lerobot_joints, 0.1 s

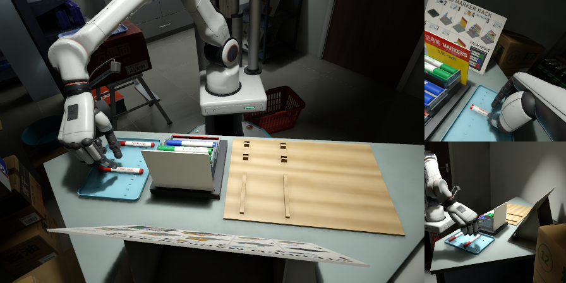R joints 45 23 87 22 62 -65, 606 -342 63, 1 26 -96, 98 -18 -4, 4, tips 22 48 177, 23 85 178, 9 62 105, -14 58 93, -30 55 84. Torso joints 340. Base. Camera 1128 -48 593, -73 -2 -69, 4 100 -7
{"j1.pos": 44.8, "j2.pos": 23.5, "j3.pos": 86.5, "j4.pos": 21.6, "j5.pos": 62.0, "j6.pos": -65.1, "grip.pos": 3, "thumb_x.pos": 21.6, "thumb_y.pos": 48.0, "thumb_z.pos": 176.5, "index_x.pos": 22.5, "index_y.pos": 84.6, "index_z.pos": 178.0, "middle_x.pos": 9.2, "middle_y.pos": 62.2, "middle_z.pos": 105.4, "ring_x.pos": -13.8, "ring_y.pos": 57.6, "ring_z.pos": 93.4, "little_x.pos": -30.0, "little_y.pos": 55.4, "little_z.pos": 84.5, "t1.pos": 340.3, "forward.pos": 0.0, "left.pos": 0.0, "turn_left.pos": 0.0}

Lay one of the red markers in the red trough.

{"j1.pos": 44.7, "j2.pos": 24.2, "j3.pos": 88.0, "j4.pos": 23.3, "j5.pos": 59.9, "j6.pos": -66.2, "grip.pos": 3, "thumb_x.pos": 21.7, "thumb_y.pos": 47.1, "thumb_z.pos": 176.9, "index_x.pos": 22.4, "index_y.pos": 85.2, "index_z.pos": 178.0, "middle_x.pos": 9.1, "middle_y.pos": 61.8, "middle_z.pos": 104.6, "ring_x.pos": -13.9, "ring_y.pos": 57.8, "ring_z.pos": 93.0, "little_x.pos": -29.7, "little_y.pos": 55.6, "little_z.pos": 84.1, "t1.pos": 340.3, "forward.pos": 0.0, "left.pos": -0.1, "turn_left.pos": 0.0}
